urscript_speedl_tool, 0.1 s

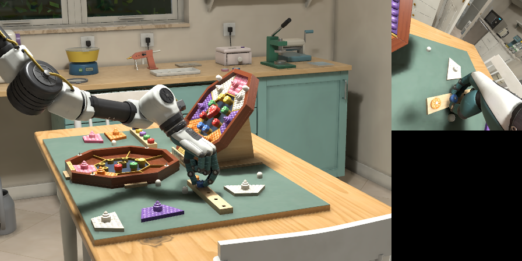R 5 504 1556, 0 100 0, 94 0 -35, 16, tips 15 29 124, 24 59 125, 6 61 125, -10 40 66, -21 39 60. Base. Camera 1331, 0 24 97, 100 2 0

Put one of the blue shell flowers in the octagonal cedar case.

speedl(in_tool([-0.018, -0.042, -0.119, 0.00, 0.00, 0.04]), a=5)
rq_move(254)
set_thumb([0.000, 0.000, 0.000])
set_index([0.000, 0.000, 0.000])
set_middle([0.000, 0.000, 0.000])
set_ring([0.000, 0.000, 0.000])
set_little([0.000, 0.000, 0.000])
set_base([0.000, 0.000, 0.00])
